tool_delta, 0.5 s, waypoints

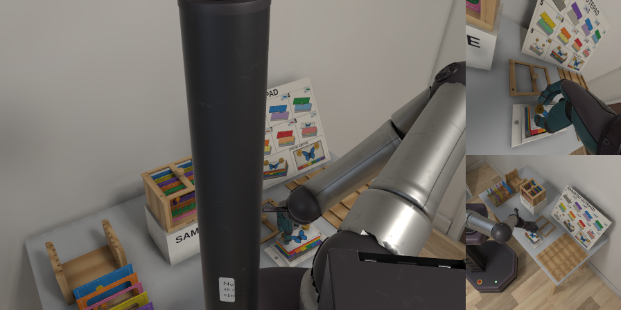R 129 753 716, 1 100 0, -3 0 100, 29, tips 15 25 124, 24 69 126, 6 69 125, -10 41 66, -21 39 59. Base. Camera 811, -1 57 82, 100 1 0

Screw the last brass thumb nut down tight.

R500499505500501492490t500505500i500494500m501495500r500500500l499500500
